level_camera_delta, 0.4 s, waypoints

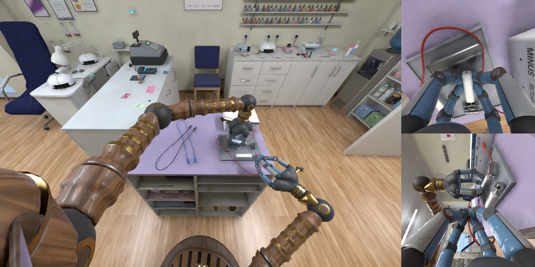R 297 600 393, -58 0 81, -57 71 -41, 5, tips 0 -10 179, 12 0 179, 0 15 179, -12 0 180. L 221 669 572, -1 100 0, -38 -1 93, 24, tips 0 23 176, 19 -9 175, 5 -20 175, -20 7 175. Base. Camera 701, 0 72 69, 100 0 0

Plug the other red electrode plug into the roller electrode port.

R500500500500500500495t500508495i490500494m500488493r513500493 L501477500500501500485t501482489i479524487m485521487r522478485 B500500500
